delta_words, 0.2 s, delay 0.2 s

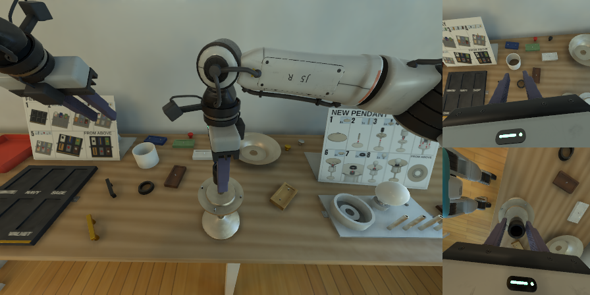R -1 312 267, 0 100 0, -15 0 99, 53. L -312 197 378, -5 82 57, 100 0 9, 37. Base. Head 0 39. Camera 537, 0 63 78, 100 0 0

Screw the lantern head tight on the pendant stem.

R down 1 ccw 51 L right 0 B500500500
